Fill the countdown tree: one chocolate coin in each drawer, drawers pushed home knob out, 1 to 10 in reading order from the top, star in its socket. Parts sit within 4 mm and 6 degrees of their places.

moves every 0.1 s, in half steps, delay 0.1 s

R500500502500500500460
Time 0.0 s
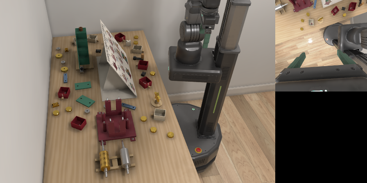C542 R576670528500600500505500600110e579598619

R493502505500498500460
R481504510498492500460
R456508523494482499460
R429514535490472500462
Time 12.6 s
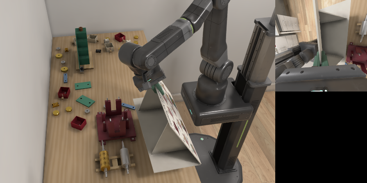C542 R529692460549586511415550482003e571604501

R515520405
R517522405
R519524406
R517524405
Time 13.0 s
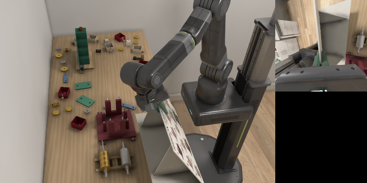C542 R531697438549587510415550484003e567609489

R517524405
R519524406
R518522408
R517524412
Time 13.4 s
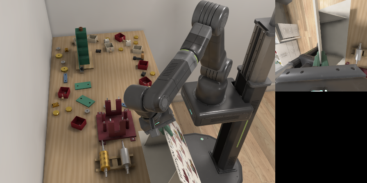C542 R535703417549587510415550484003e565617475

R514528425
R511532441
R507534461
R506536475
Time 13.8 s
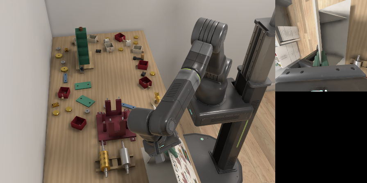C542 R538709400549587510415550484003e563626463

R503534484
R502530490
R503520497
R502512500
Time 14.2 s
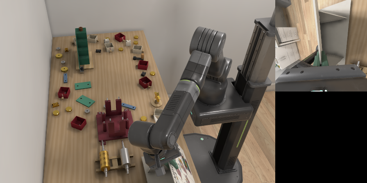C542 R538718395549587510415550483003e562630458

R502506502
R502504502500502500533
hold
R502498502500500500500
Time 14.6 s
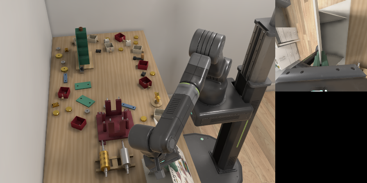C542 R538720395549587510415550484003e562631458

hold
hold
hold
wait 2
R498490502
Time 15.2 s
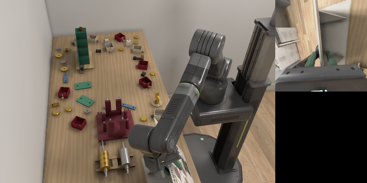C542 R538720395549587510415550484036e562631457

R492480500
R480464498
R472448498
R466438505500502502500
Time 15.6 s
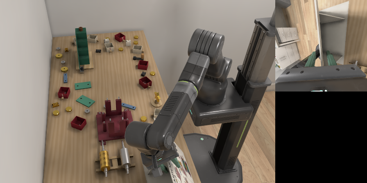C542 R535714394549587510415550484036e561631458

R467440519499506504500
R475452550498516508500
R482468582499524512500
R488478608498530516500
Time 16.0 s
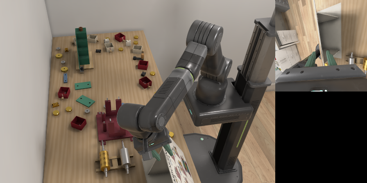C542 R528704401546589505412546491036e560627464

R492486621500534518500
R495488626502536519500
R495490624504536519500
R493492615504534517500
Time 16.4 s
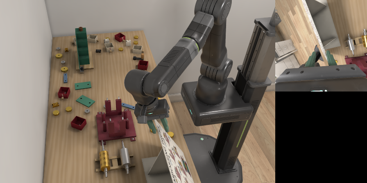C542 R526701427534594495407534515036e568610486

R494492603505530515510
R496494573504520511500
R498496545503512507500
R498498518
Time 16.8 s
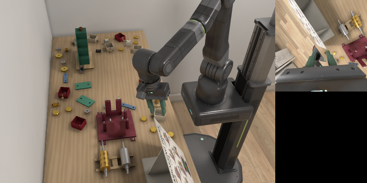C542 R525700446523597491409525533036e577603502

R499498506
hold
hold
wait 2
B500497500
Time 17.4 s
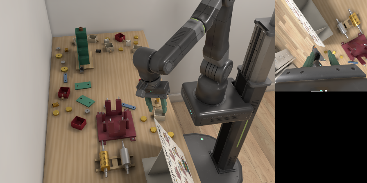C542 R525700447522597492409524535046e578602504

B501489500
B502478500
B503467501
B503457501
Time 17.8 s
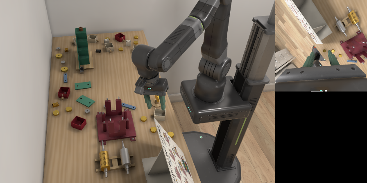C542 R523700453522597492409524534046e577602508

B504448501
B504442501
B505438501
B505435501
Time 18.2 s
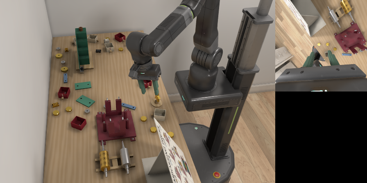C542 R518700475522597492409524534046e571602529

B505434501
B505436501
B505441501
B504447501
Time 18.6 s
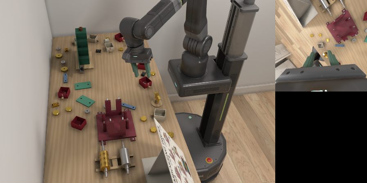C542 R510700503522597492409524534046e564602556

B503454501
B503464501
B502474501
B501486500
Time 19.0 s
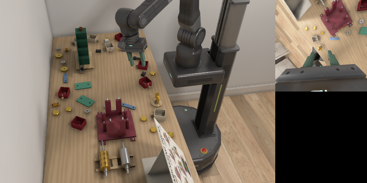C542 R505699520523597492409524534046e558602576

hold
R503500497502500502500
hold
R502498502500500500500
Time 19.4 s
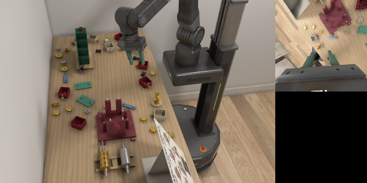C542 R505700522522597492409523534046e557602579

hold
hold
hold
R508510493500498502500
R518524483502494502500
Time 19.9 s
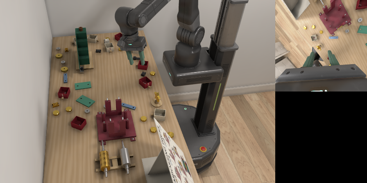C542 R505700522522597492409523534046e557602579

R534546465501486504500
R549568447502482509500
R559584437502478511500
R564590432502476511500
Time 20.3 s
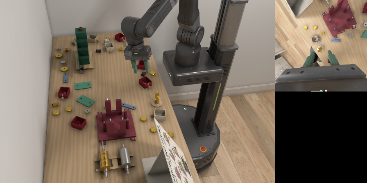C542 R512709514519598496405519526046e557604573

R565592430500476510500
R565592430500476510500
R564592432500476510500
R565592430498476510500
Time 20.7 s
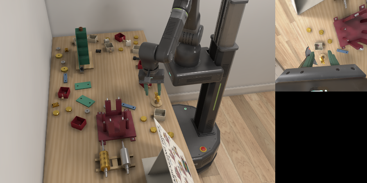C542 R525730499511599500401511508046e559610556

R565592430498474510500
R562590434498476510500
R554584442498480510500
R543574454496484507500
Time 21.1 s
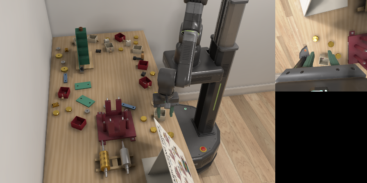C542 R539750484504600501401504490046e564621537

R526552473497490503500
R509528488498496502500
R501510496
hold
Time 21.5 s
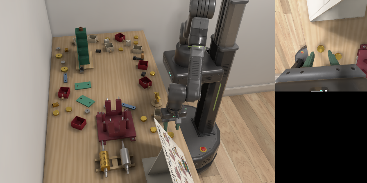C542 R546762477500600501402500481046e568629527

hold
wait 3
R498498502
hold
hold
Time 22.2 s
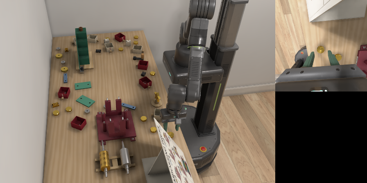C542 R545762477500600500402500482046e568629527

hold
R502504502
R502512500
R502522500
R502530500
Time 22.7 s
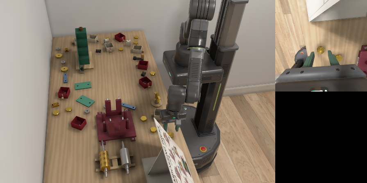C542 R546764477500600500402500482046e568630526

R502532502
R502528502
R500516502
R500508502
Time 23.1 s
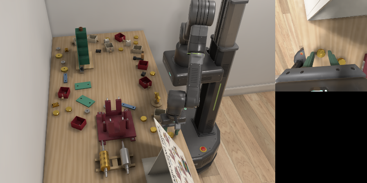C542 R546771477500600500402500482046e568634522

hold
hold
R502500500500500500482
hold
R500498502
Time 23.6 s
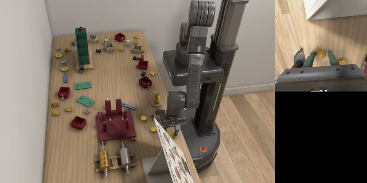C542 R546771477500600500402500482046e568635522

hold
hold
hold
hold
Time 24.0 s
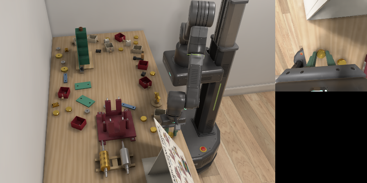C542 R546771477500600500402500482030e568635522

R500500502498500500497
hold
R500498502500500500500
hold
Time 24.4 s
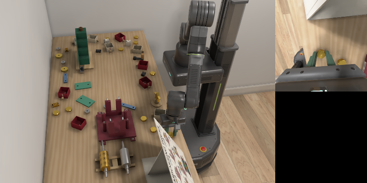C542 R546771477500600500402500482030e567634522

hold
R500494502
R499484506500498500500
R494472519500494500500
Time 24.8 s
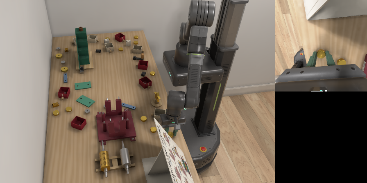C542 R546771477500600500402500481030e567634522

R486466538500490500500
R476462562500484500500
R469464585500478500500
R464470597500474500500
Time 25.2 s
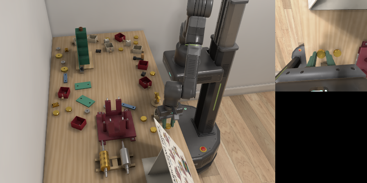C542 R542763487500600500404500472030e566628529

R465476595500472500500
R473488576502478502500
R482498555502484502500
R489506530
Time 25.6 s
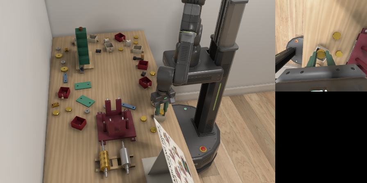C542 R535760505500600500411500455030e561619539

R495508513500498500500
hold
hold
hold
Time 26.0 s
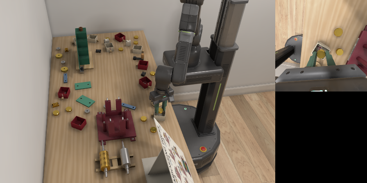C542 R534761507500600500412500453030e560619540

R500502502
R502504502
R502508502
R502514502
R502518502
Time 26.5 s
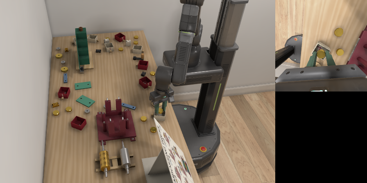C542 R534762507500600500412500453030e560620539

R502518502
R500518502
R500522502
R500518500
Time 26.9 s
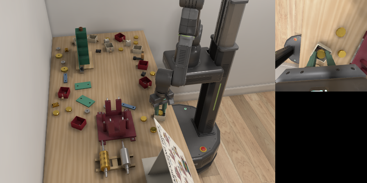C542 R535766507500600500412500453030e559623536

R502510500500500500505
R500504502
R500500502
hold
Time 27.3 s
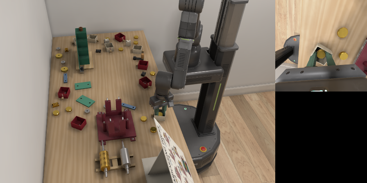C542 R535769507500600500412500453030e559625533

hold
hold
R500498502500508500500
R500496502500520500500
R500494502500540500500
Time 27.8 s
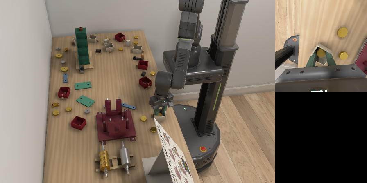C542 R535769507500600500411500455032e559625533

R502494502500556500500
R502496502500566500500
R500498502500570500500
R500500502500572500500
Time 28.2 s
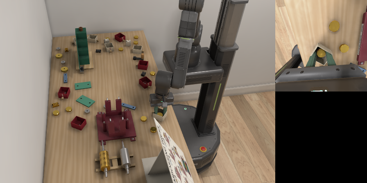C542 R535768507500600500400500492032e559624534

R500500502500572500500
R502500500500570500500
R502498502500570500500
R500498502498572500500
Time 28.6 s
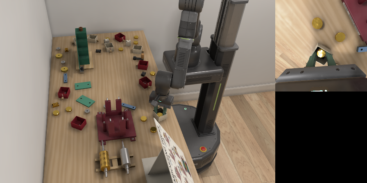C542 R535768507500600501410500544032e559624534

R500498502498572500500
R500500502500572500500
R502500502500570500500
R502498500500570500500
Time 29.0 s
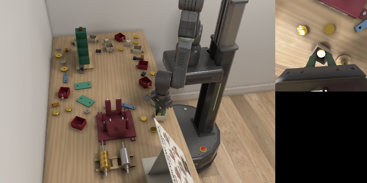C542 R534768507500600500446500584032e558624534

R500498502500572500500
R500498502500572500500
R500500502500570500500
R500500500500568500500
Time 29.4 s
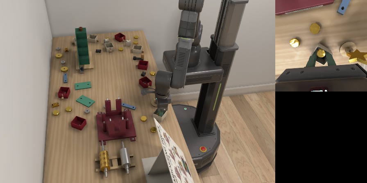C542 R534768507500600500497500600032e558624534

R500502502500564500500
R502502502500546500500
R502502502500528500500
hold
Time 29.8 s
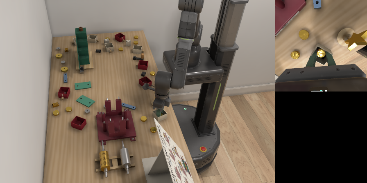C542 R535769507500600500541499591032e558625533

R500500502498504500500
hold
R500498502
hold
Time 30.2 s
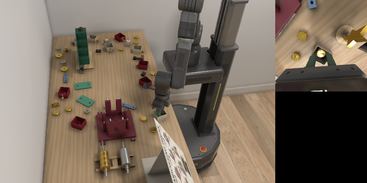C542 R535769507501600500546500589032e558625533

R500498500500500500490
hold
hold
hold
hold
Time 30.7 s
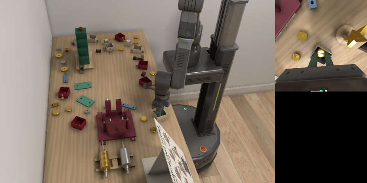C542 R535769507501600500546500589022e558625533

R499494504
R499486504
R501472504
R500458500500498500500
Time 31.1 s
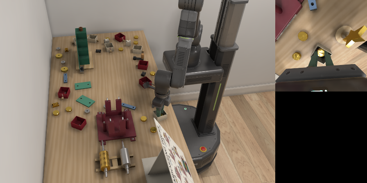C542 R534767508501600500546500589022e558624535

R498452491500492500500
R492458482500484500524
R484476462500468500500
R478492442500452500500
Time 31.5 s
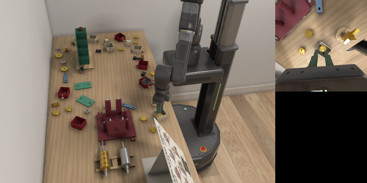C542 R533758504501600500538500593022e560619541

R474506431500442500500
R473514428500438500500
R475520439500448502500
R481522455500462502500
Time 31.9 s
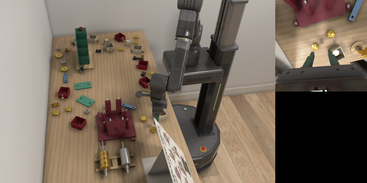C542 R528760489501600500496500600046e557624534

R491516475498478500500
R496510491498490500500
R500506500
hold
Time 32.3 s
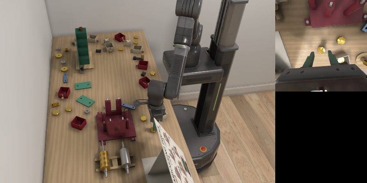C542 R526763484500600500481500598046e556629529

hold
hold
R500506502
R499518504
R499528504
